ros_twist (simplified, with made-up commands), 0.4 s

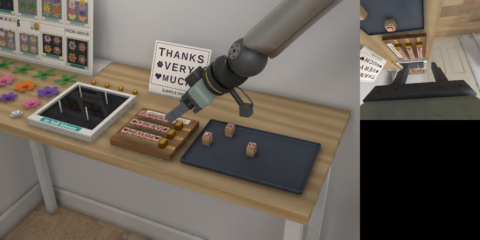R 645 -87 137, 71 0 -70, 0 100 0, 60. Base. Camera 204 720 705, 40 -74 -55, -89 -45 -4

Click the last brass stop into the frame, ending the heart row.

twist: {linear: {x: -0.010, y: 0.000, z: 0.022}, angular: {x: 0.00, y: 0.00, z: 0.00}}
gripper: {position: 0.060}
cmd_vel: {linear: {x: 0.000, y: 0.000}, angular: {z: 0.000}}
